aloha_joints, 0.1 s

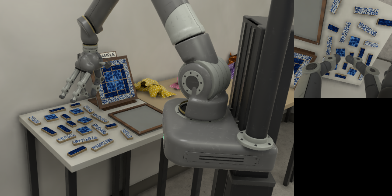R joints 39 32 -7 103 -9 53 -118, 455 -378 959, 0 0 -100, 55 83 0, 12, tips 0 -19 176, 30 125 157, 0 17 178, -30 125 157. Torso joints 793. Base. Camera 220 897 1482, 0 -92 -39, -100 -3 6
[0.673, 0.566, -0.114, 1.790, -0.159, 0.923, -2.060, 0.08, 0.000, -0.019, 0.176, 0.030, 0.125, 0.157, 0.000, 0.017, 0.178, -0.030, 0.125, 0.157, 0.793, 0.000, 0.000, 0.000]

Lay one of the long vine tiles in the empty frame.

[0.673, 0.564, -0.114, 1.793, -0.158, 0.921, -2.060, 0.08, 0.000, -0.019, 0.176, 0.030, 0.125, 0.157, 0.000, 0.017, 0.178, -0.030, 0.125, 0.157, 0.793, 0.019, -0.001, -0.085]
